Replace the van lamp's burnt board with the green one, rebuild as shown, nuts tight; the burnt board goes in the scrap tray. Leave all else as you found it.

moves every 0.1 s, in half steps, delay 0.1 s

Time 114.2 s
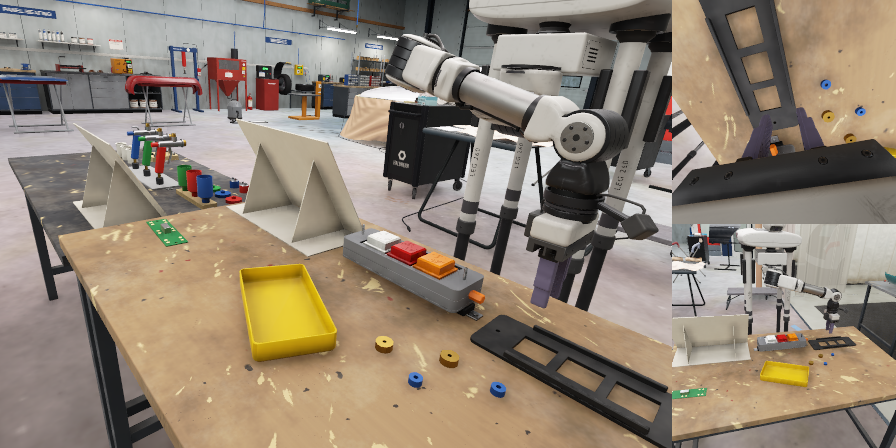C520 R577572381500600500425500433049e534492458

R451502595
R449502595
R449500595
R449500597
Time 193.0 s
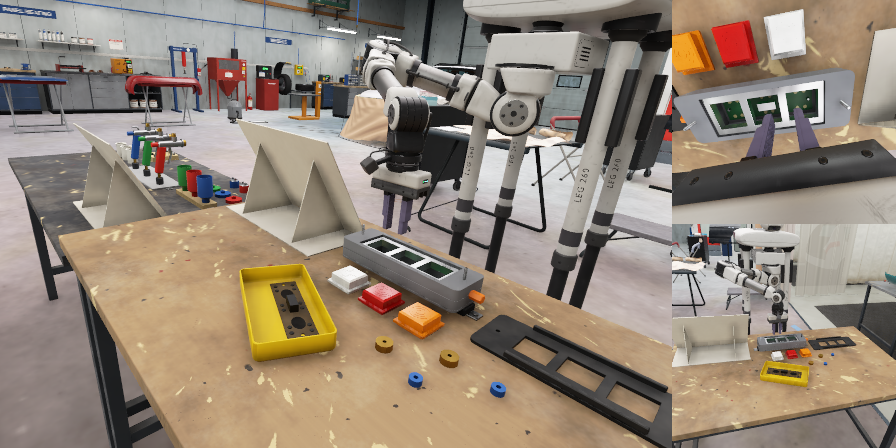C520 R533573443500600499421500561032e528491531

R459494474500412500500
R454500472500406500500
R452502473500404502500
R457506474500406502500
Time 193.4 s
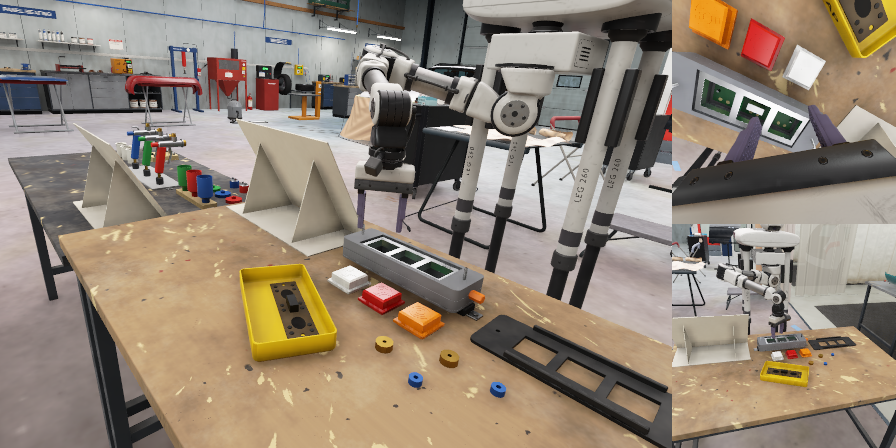C520 R523573437500600500400500499066e525495526

R463510478500406502500
R465516480500412500500
R467526480500422500500
R469550482500452502500
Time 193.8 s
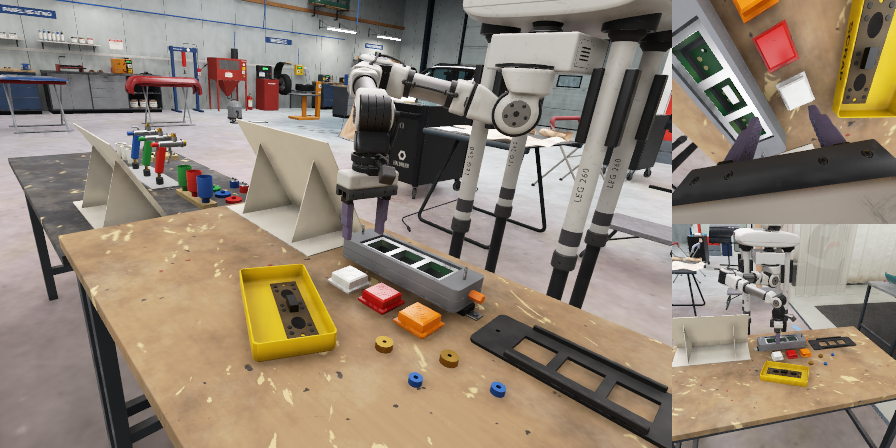C520 R515576433501600500420501439066e522501522

R473568483
R483562491
R494544496
R500522500
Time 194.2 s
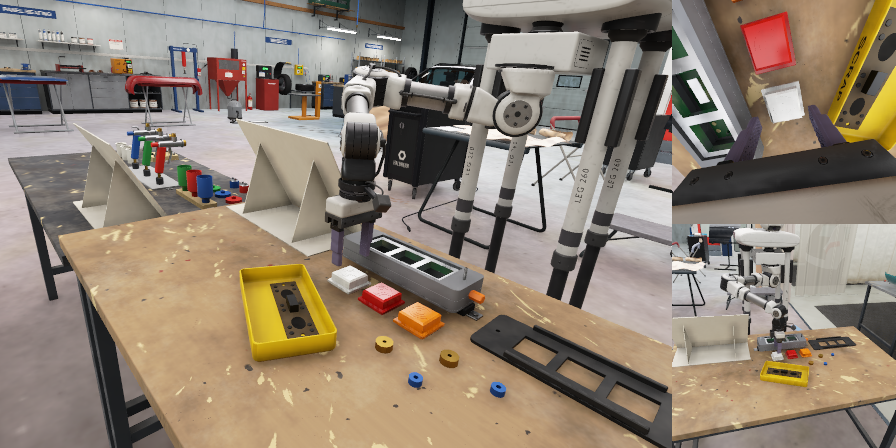C520 R512589430500600500425500433066e521508518

R502508500500500500500
hold
hold
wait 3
R500516500
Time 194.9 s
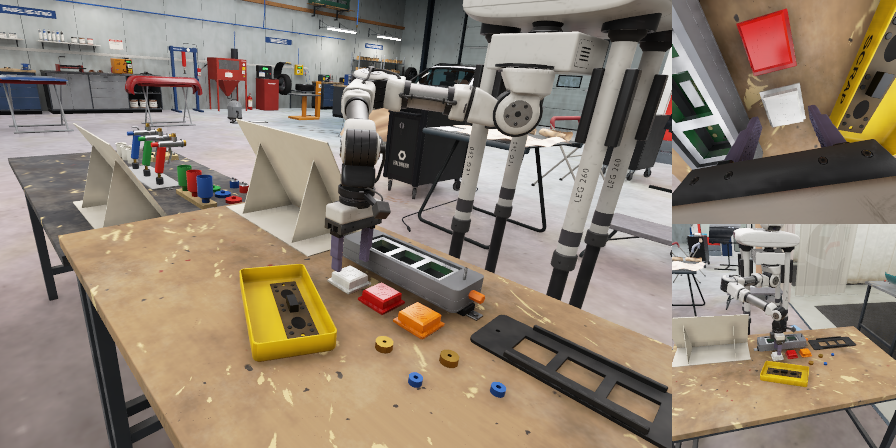C520 R512590430500600500425500433066e521508518

R500532498
R500538498
R500530500
R500516500
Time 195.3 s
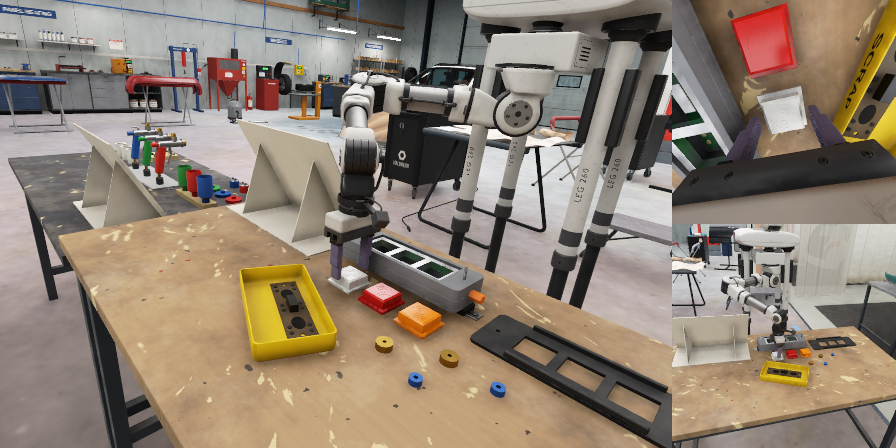C520 R512596430500600500425500433066e520512517

hold
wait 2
R500500500500500500479
hold
hold
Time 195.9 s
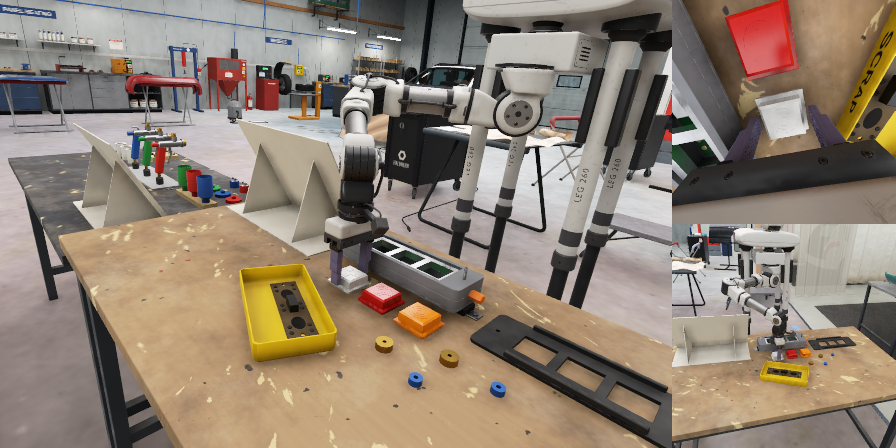C520 R512597430500600500425500433066e520512517

hold
hold
hold
R500490500500500500493e500504504
R500468502500500500504e502490508
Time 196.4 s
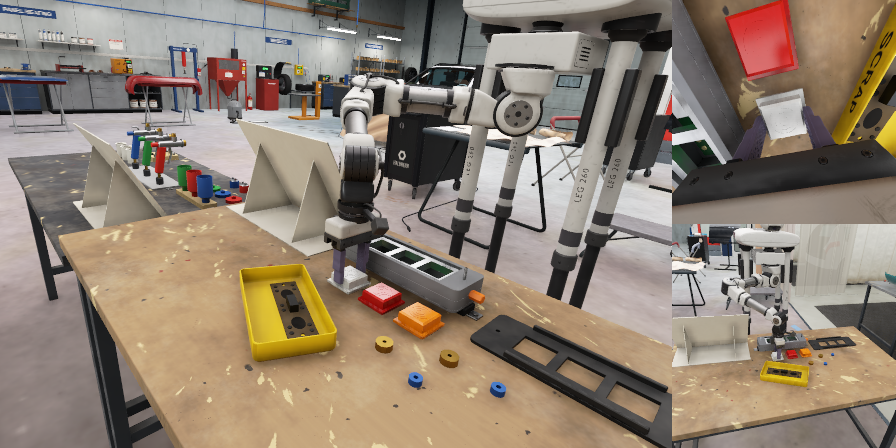C520 R512597430500600500425500433051e520512517

R500440502
R502414504
R513402513
R530406534
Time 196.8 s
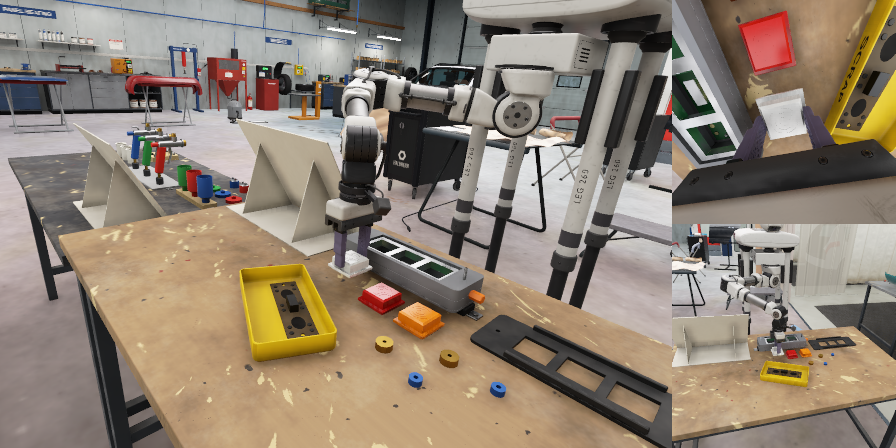C520 R512582431500600500425500433051e522503520

R549430555
R564460573
R566498575
R558534567
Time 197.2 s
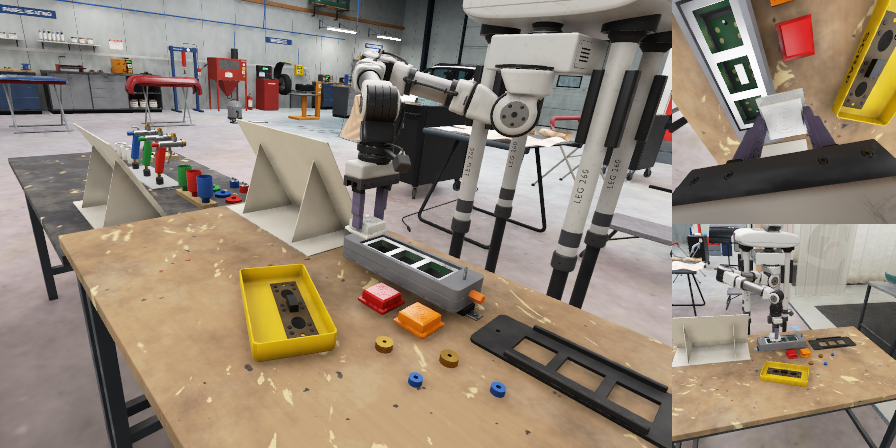C520 R523570443499600500425499433051e528496535

R541554548
R521552523
R506538506
R502518500
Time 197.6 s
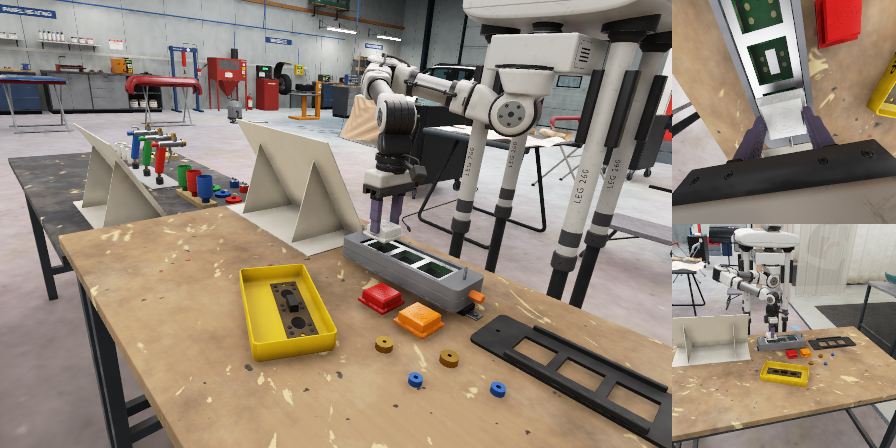C520 R530580452500600500425500433051e529500540

hold
hold
hold
R500502500
R500504500
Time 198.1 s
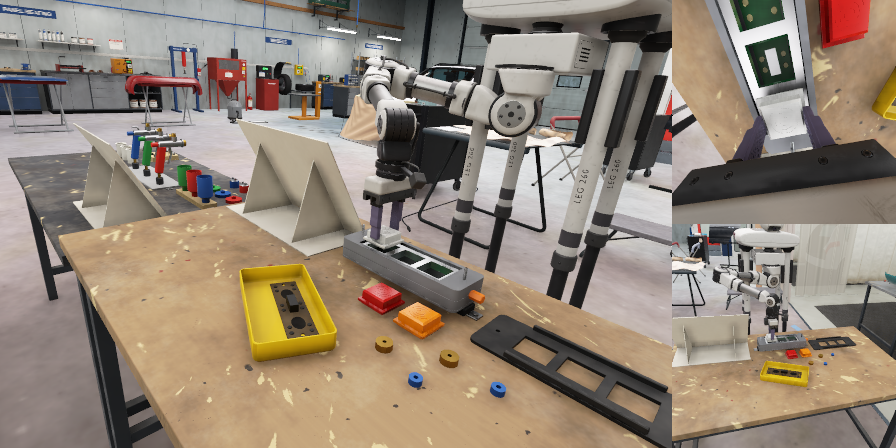C520 R531581451500600500425500433051e529500539

R500506500
R500508500
R500508498
R500508498
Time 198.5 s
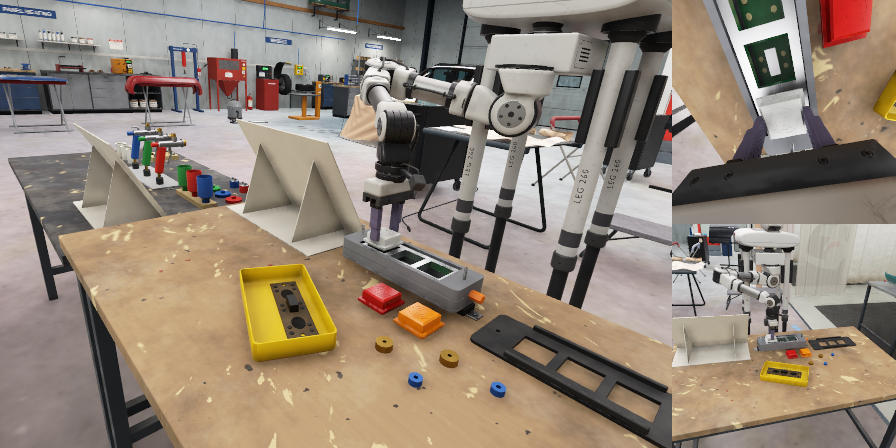C520 R531583451500600500425500433051e529501539

R500510500
R500512500
R500510500
hold
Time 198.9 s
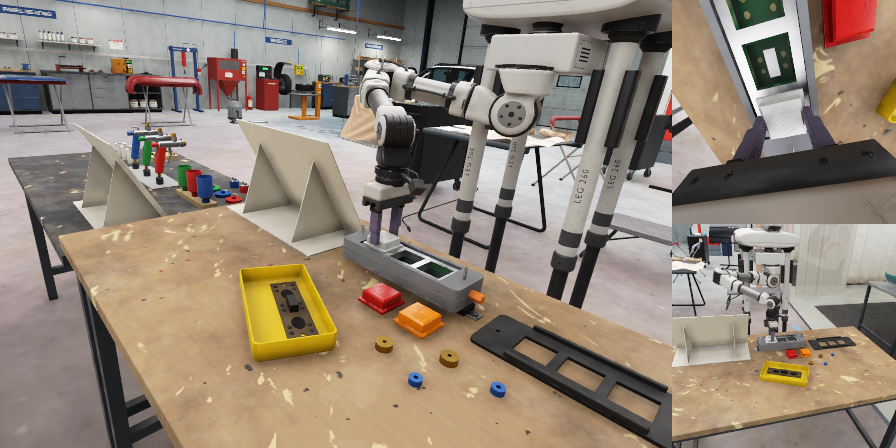C520 R531584451500600500425500433051e528502539

hold
R500500500
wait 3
R500500500500500500513
hold
hold
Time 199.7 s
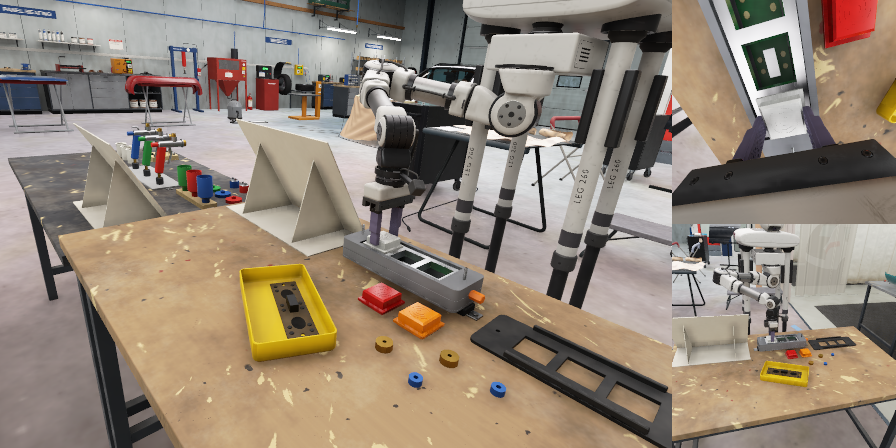C520 R531584451500600500425500433051e529502539

hold
hold
hold
hold
R500488500
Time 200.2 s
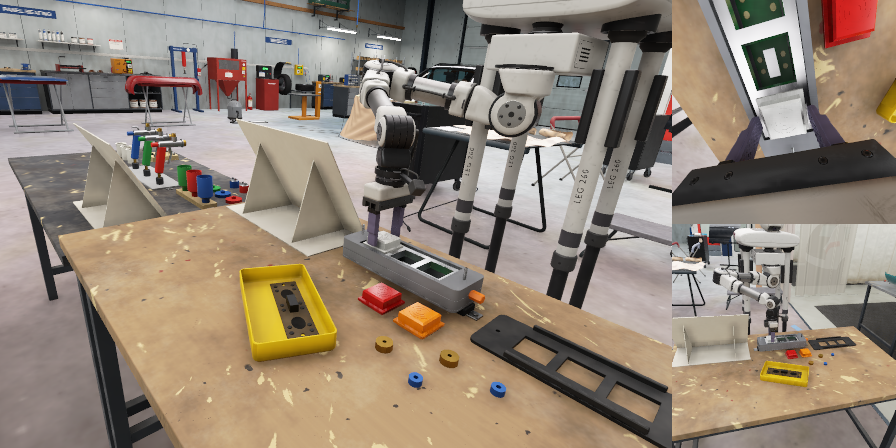C520 R531584451500600500425500433064e529502539

R500470498
R497450486500500500503
R496440468
R495456438
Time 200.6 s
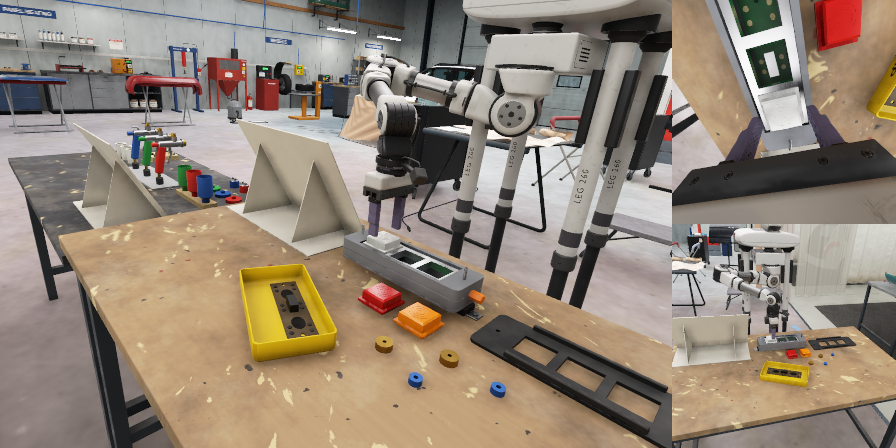C520 R530575448500600500425500433064e528497537

R491480414
R491496400
R489502400
R489518406
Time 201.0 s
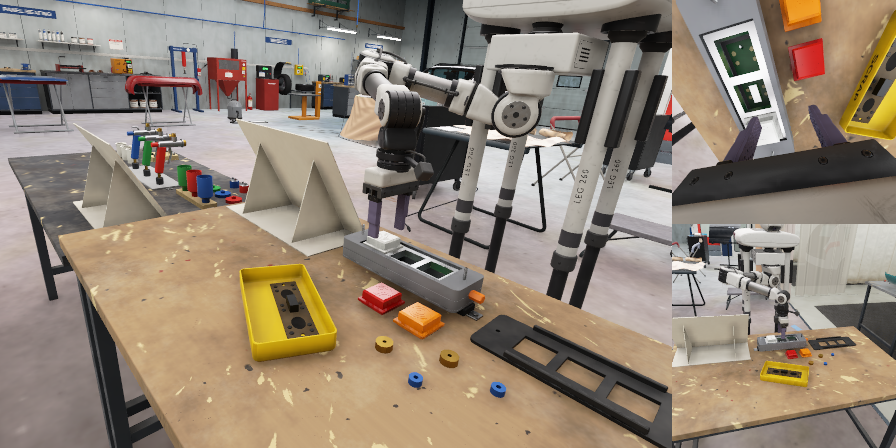C520 R528573429500600500425501433067e522498518

R491536414
R493556436
R496570462
R497562482
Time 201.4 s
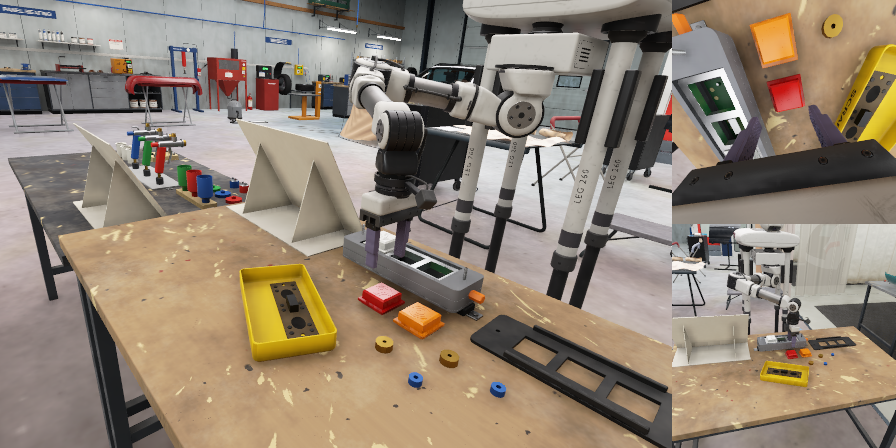C520 R527583415500600501425501434067e519505503

R500544494
R500522500
hold
R500502500
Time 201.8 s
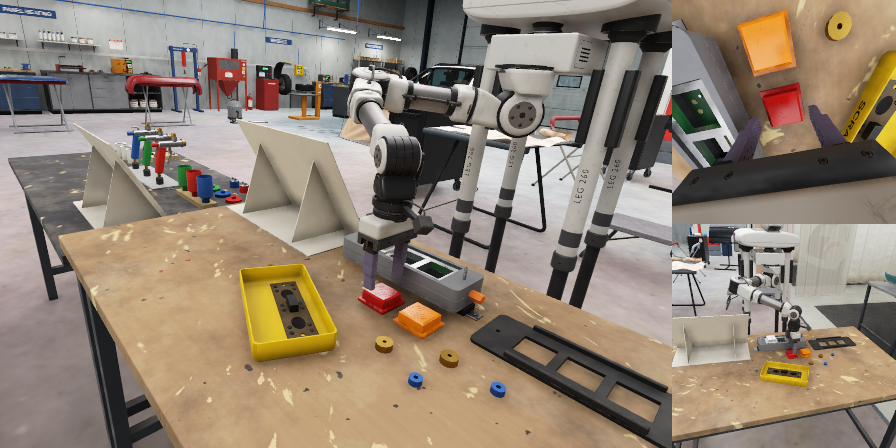C520 R527589414500600500425500433067e519508501

hold
R500500500
hold
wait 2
R500516500
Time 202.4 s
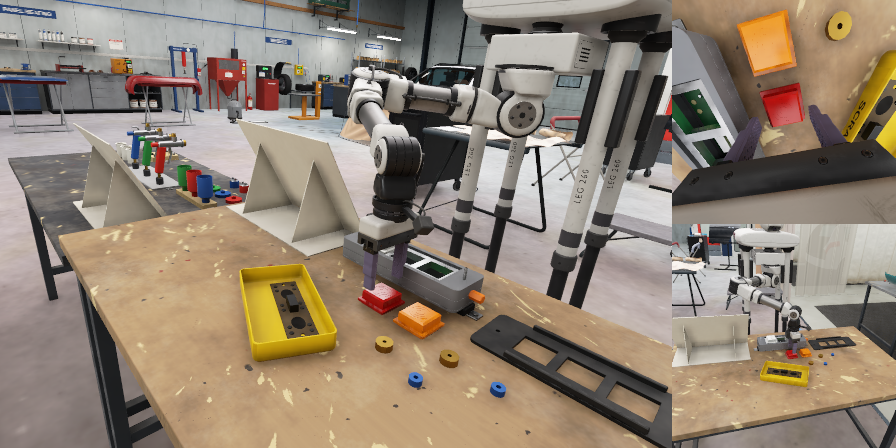C520 R527589414500600500425500433067e519508501

R500534500
R500538498
R500530498
R500516500
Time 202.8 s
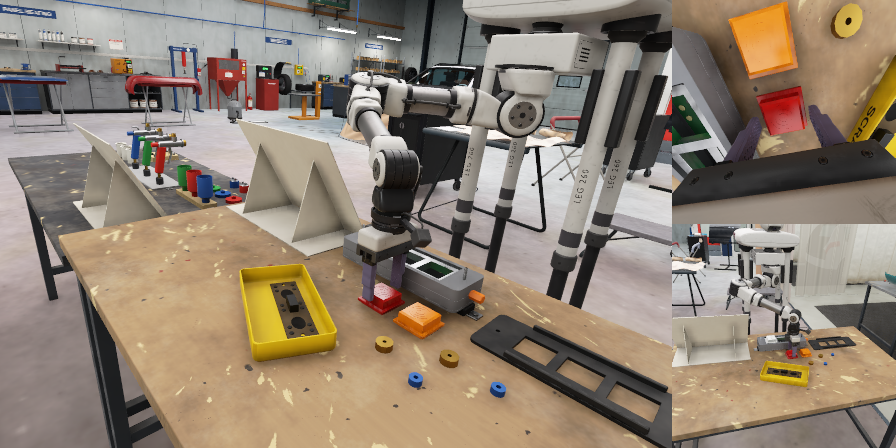C520 R527596414500600500425500433067e518511500

hold
hold
R500500500
R500500500500500500478
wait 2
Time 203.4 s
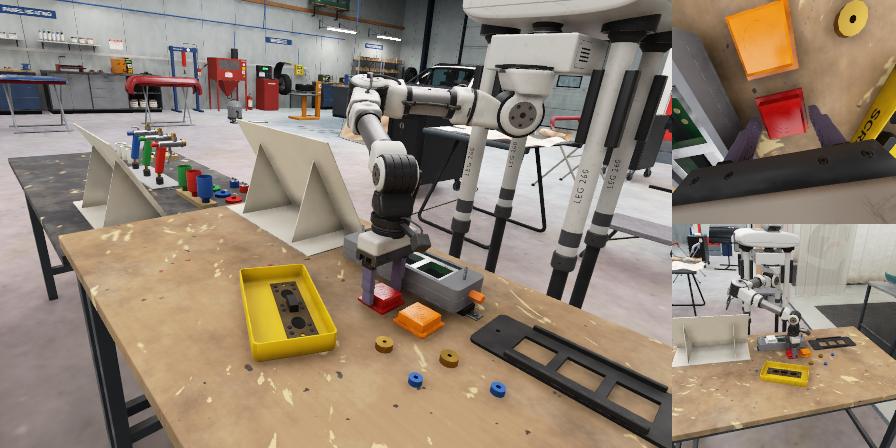C520 R527597414500600500425500433066e518512500

hold
hold
hold
R500498500500500500493
R500484500500500500504
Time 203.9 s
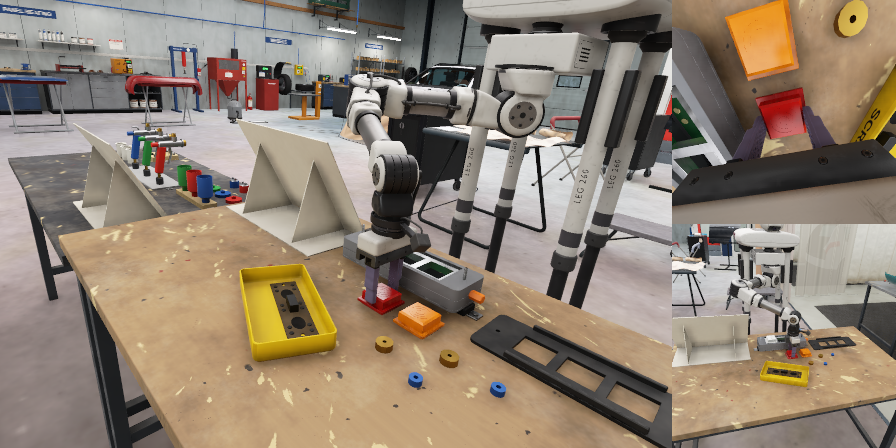C520 R527597414500600500425500433051e518512500

R500464500
R500440500
R502422504
R509412514
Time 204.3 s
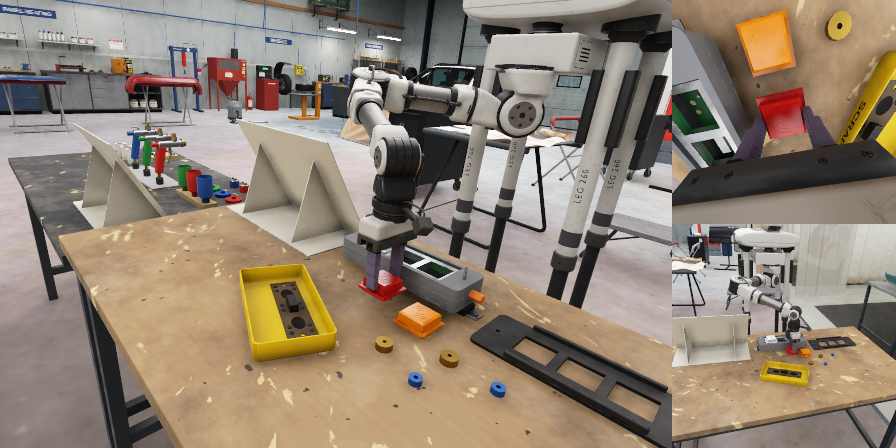C520 R527585414500600500425500433051e519505502

R518414529
R533432550
R542456568e514472565
R548482580e514488575
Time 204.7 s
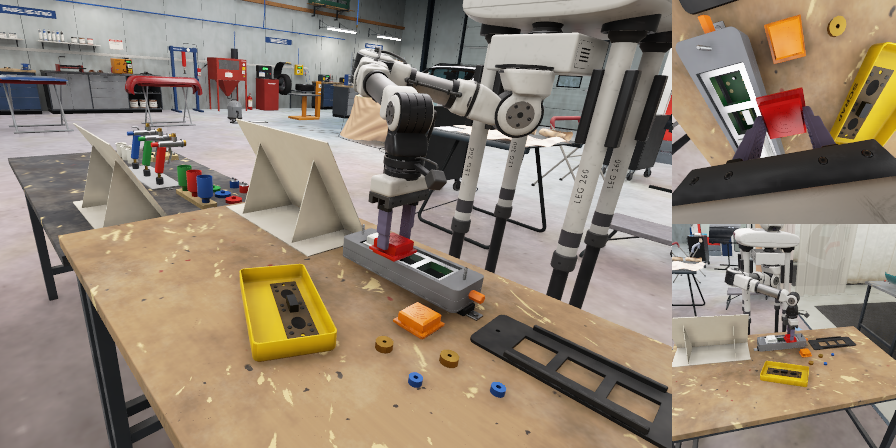C520 R533571424500600500425499433051e521496513

R548502582
R542530566
R528552545
R515552523
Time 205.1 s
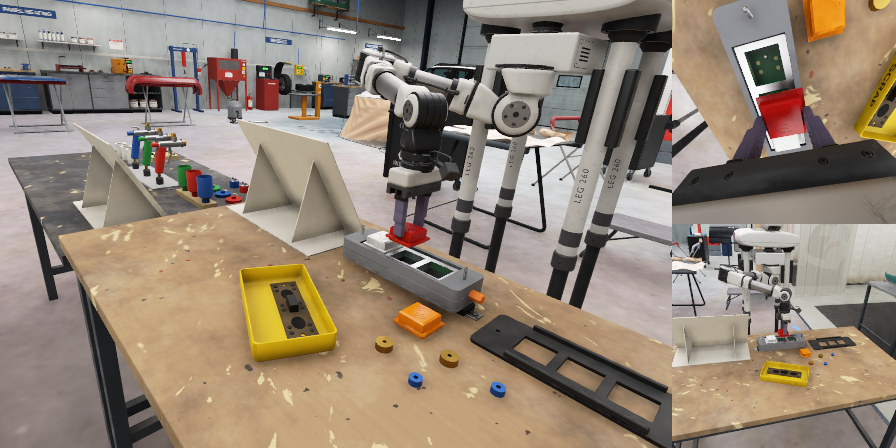C520 R541576438500600500425500434051e524498525

R507540510
R502520502
hold
R500500500
